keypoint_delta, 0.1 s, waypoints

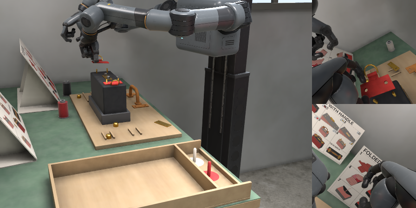R -365 233 1542, 0 100 0, -93 0 -37, 9, tips 17 29 107, 25 64 109, 6 44 75, -13 40 67. L -265 307 1461, 11 99 2, 51 -4 -86, 14, tips 17 -24 108, 26 -66 110, 6 -45 63, -14 -43 56. Base. Camera 519, 0 32 95, 100 -1 0

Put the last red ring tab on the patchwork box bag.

R500501500505500502496500499t500500501i500500500m500500500r500500500 L500501500492501512507500487t502489496i499512494m500500500r500500500 B500500500
